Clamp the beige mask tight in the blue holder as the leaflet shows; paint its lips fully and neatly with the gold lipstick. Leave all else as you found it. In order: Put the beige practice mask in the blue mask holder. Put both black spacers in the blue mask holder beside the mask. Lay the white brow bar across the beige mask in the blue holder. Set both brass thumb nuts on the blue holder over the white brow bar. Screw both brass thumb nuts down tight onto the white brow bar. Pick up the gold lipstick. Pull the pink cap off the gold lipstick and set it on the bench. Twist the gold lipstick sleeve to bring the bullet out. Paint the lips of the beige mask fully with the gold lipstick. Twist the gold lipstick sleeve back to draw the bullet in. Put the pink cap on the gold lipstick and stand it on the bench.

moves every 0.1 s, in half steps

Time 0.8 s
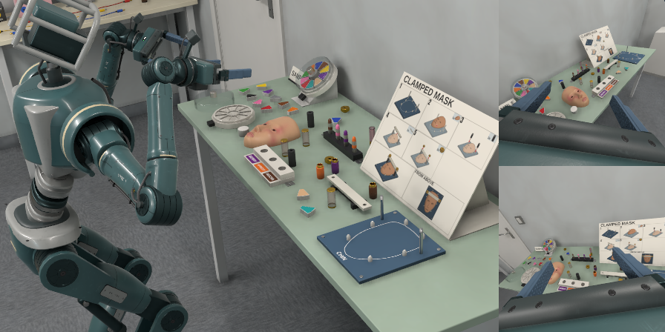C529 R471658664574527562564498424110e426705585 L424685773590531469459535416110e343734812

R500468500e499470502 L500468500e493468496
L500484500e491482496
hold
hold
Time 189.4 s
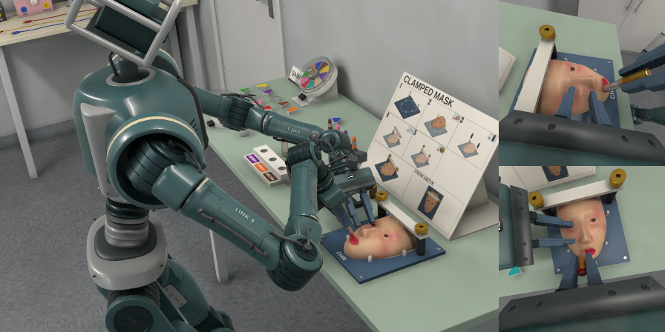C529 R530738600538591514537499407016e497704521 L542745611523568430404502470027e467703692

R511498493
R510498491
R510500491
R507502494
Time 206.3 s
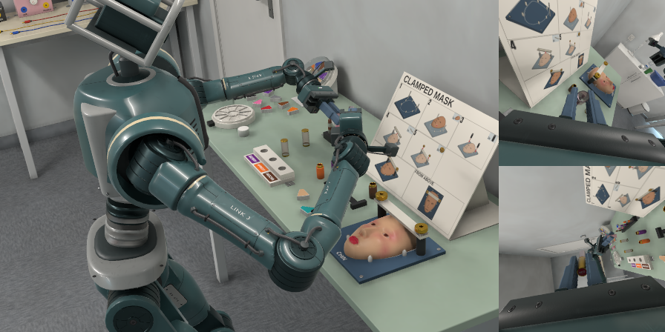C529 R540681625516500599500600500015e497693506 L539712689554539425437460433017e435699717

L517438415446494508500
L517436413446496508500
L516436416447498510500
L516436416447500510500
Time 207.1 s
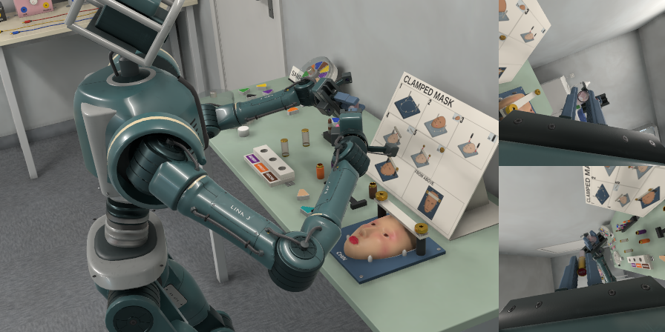C529 R540681625516500599500600500015e497693506 L546684652551481416448416487017e444713702

L512450435458510507500
L506472466478506504500
L501490489492502502500
hold
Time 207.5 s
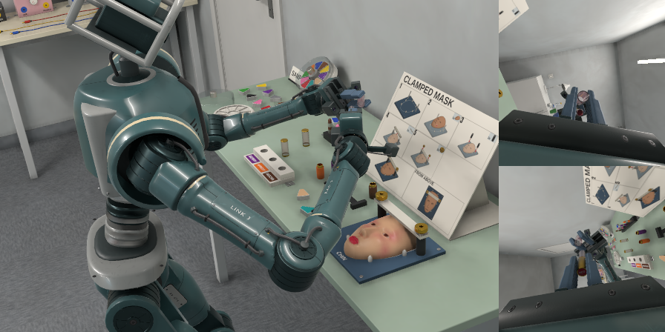C529 R540681625516500599500600500015e497693506 L547677643548466419451413508017e448716694

hold
hold
hold
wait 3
R511496501506502499500
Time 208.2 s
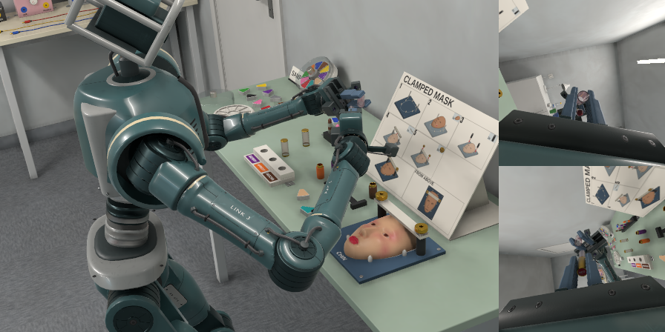C529 R540681625516500599500600500015e497693506 L547677643548466419451413508017e448716694

R521494503512502499500
R525496502516502498500
R523496502518504497500
R514500507520504497500
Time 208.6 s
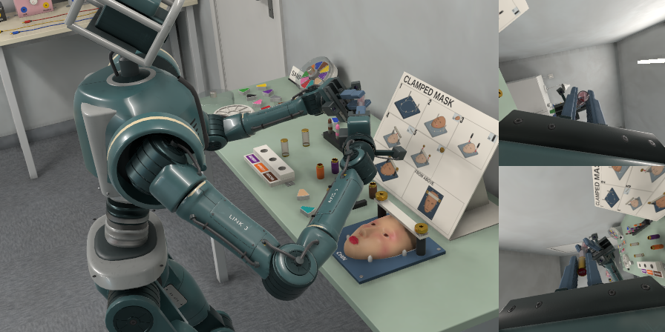C529 R545680626518488598502599512015e494703512 L547677643548466419451413508017e448716694

R507504511522502496500
R503504514514500498500
R503500514
R501502512
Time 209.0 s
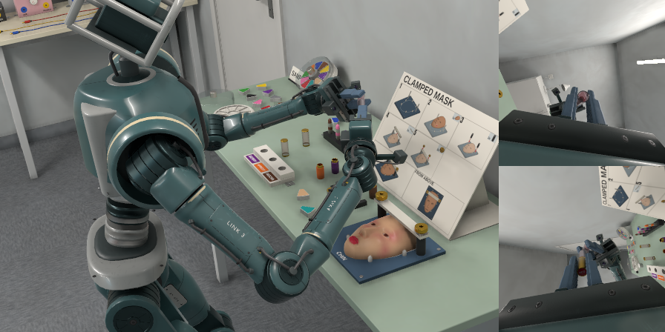C529 R546681628518479596503598521015e490711519 L547677644548466419451413508017e448716695

R500506508500500500500 L499502496500500500500
R500508508
R500506508 L498498492
R499502511488498511500
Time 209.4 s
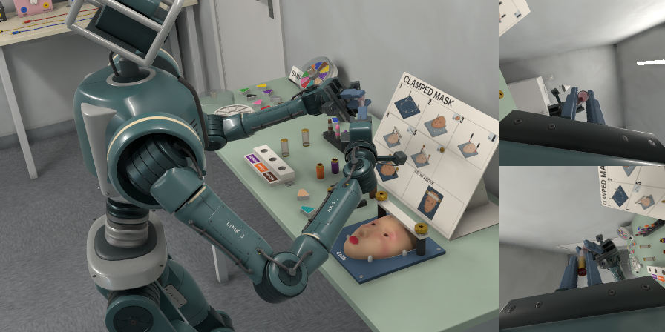C529 R546682628518478596504598521015e489712521 L547677644549466420451413507017e448716695

R499496513479496522500
R501490510474496527500
R500490508475498525500
R501492504486500516500
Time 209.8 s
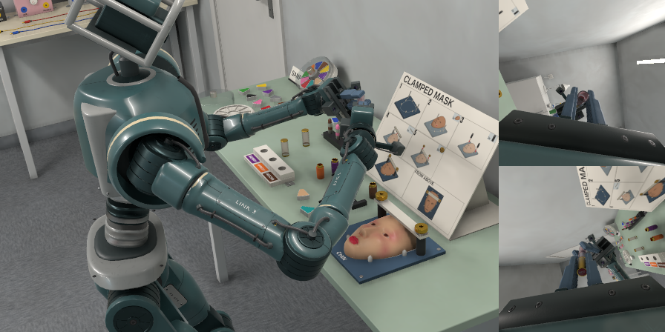C529 R546680631518499598485599503015e501692513 L547677643548466419451413508017e448716694

hold
hold
hold
R499500504503500514500 L499502496e500506492
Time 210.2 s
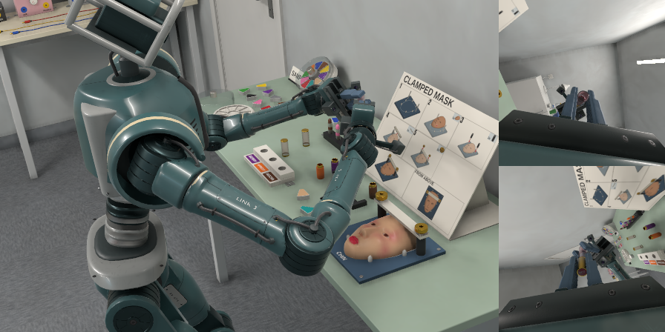C529 R546680631518500598482598503016e502689512 L547677643548466419451413507017e448716694

R500502508505500530500 L498502492
R501502512505500536500 L497500488
R501500512505500534500 L498500490
R501500510504500522500 L499500490
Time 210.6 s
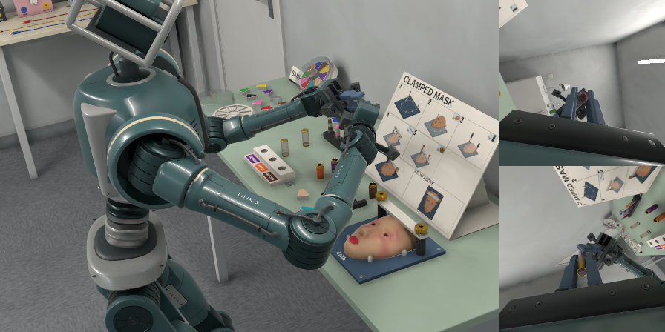C529 R546680634518501598458591507016e504687513 L547677641548466419451413508017e448717693

R502500508 L499500490
R500500508 L497500488
R499500513 L496500484
R500500516 L495500481
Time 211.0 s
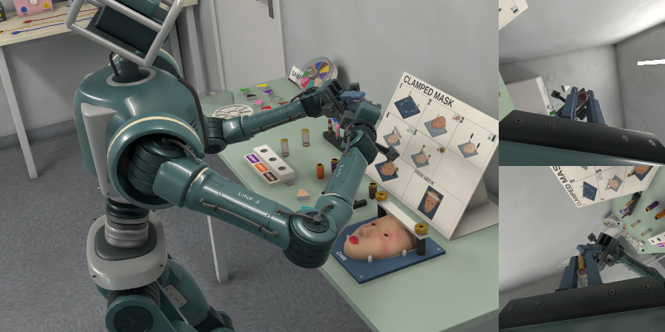C529 R547680634518501598457590507016e504687513 L547677641549466420451413507017e448718693

R501500520 L495500479
L494500477
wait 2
R500500515 L495500481
R501500510 L495500487
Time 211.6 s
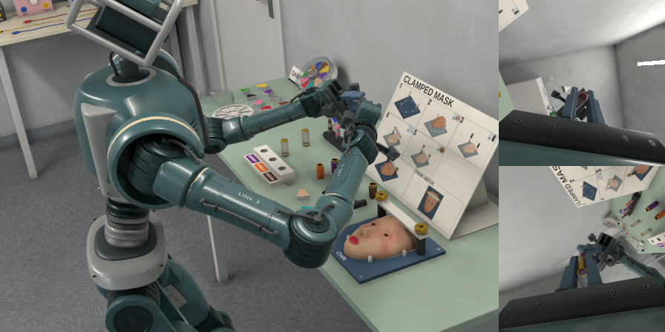C529 R547680634518501598457590507016e505687514 L547677641550466420451413507017e447718693

R501498506 L498500492
R500498502 L500500498
R502498500 L500500500
L499500502
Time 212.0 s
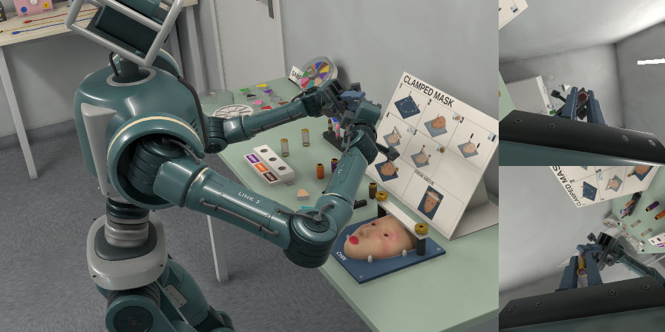C529 R547680634518501598457590507016e505687514 L547677641548466419451413507017e448717693

hold
hold
R501500498
hold
R501500498500500500519
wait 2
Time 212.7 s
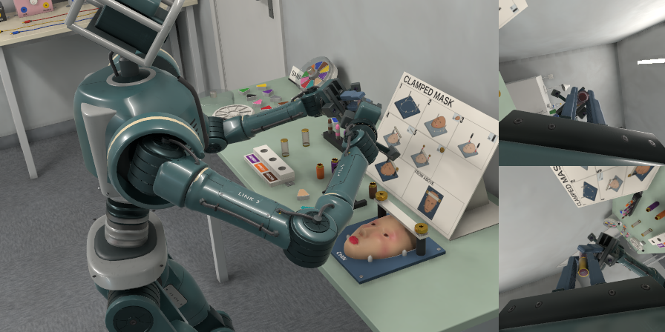C529 R547680634518501598457590507026e505687514 L547677641548466419451413507017e448717693

hold
R499500496
R495500481
R493500465 L497500503502498501500
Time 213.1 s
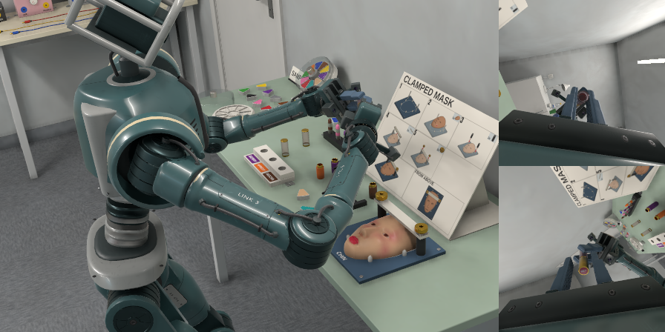C529 R547680633518501598457590507035e504687512 L547677641548466419451413508017e448717693

R492500454e477514465 L472496526519486503500
R493500456 L445498551536472505500
R495500470 L454514572545468505500
R496498484 L483536581547472507500
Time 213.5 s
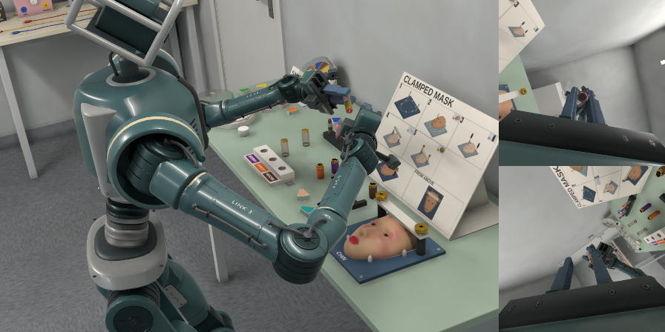C529 R545680624518501598457590507035e499689506 L539678651562486423455413480017e435709709

L508554589548476508500
L519560590548478508500
L522562594548478508500
L522560595546478509500
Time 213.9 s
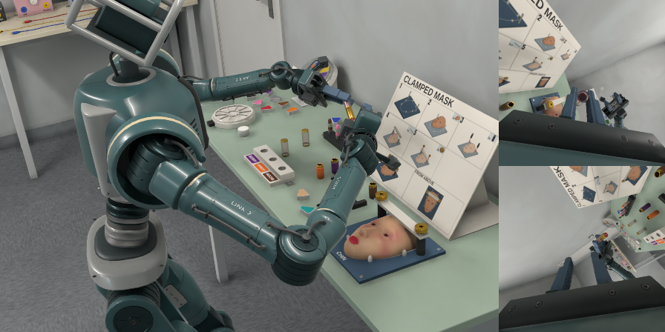C529 R545680623518501598457590507035e499689505 L542690670575516436467425443017e428695721

L520560596546480511500
L518560594547484513500
L518560594547484515500
L520560594547484515500
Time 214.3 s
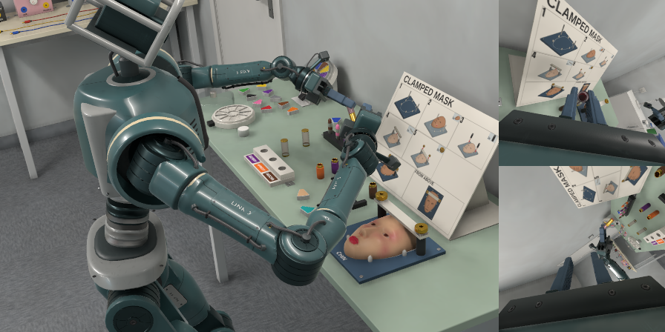C529 R545680623518501598457590507035e499689505 L546703691580542457483447417017e428687725

L521560592547486515500
L525562591545488515500
L532562585539490517500
L539562581535492516500
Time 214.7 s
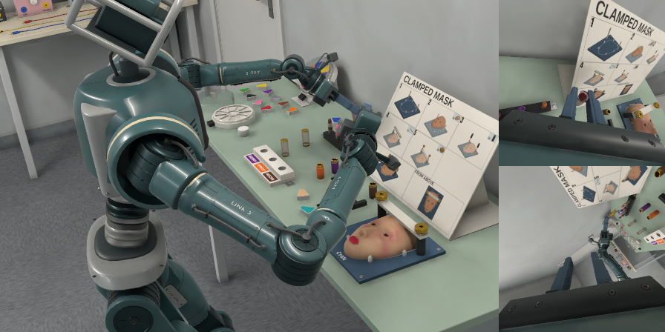C529 R545680623518501598457590507035e499689505 L552717711577561481496476403017e435686724

L546562573528494513500
L550562568526496512500
L550564557521496511500
L541566547518496508500
